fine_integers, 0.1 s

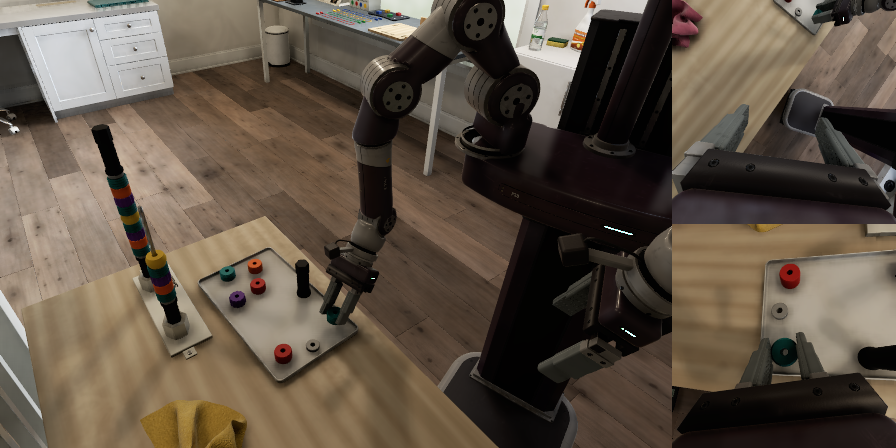R 365 -339 46, 62 -3 -79, -5 -100 0, 35. L 421 60 327, -5 -40 -92, -98 -16 12, 94. Base. Camera 873 60 763, -63 -49 -60, -61 79 0
36464,-33898,4638,29554,-812,10185,3461,42073,5961,32680,21382,-17737,3142,9400,0,0,0

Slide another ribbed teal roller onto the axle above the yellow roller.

37223,-34907,9123,29530,-949,10249,2,42059,5983,32688,21379,-17736,3162,9400,-20,-13,0
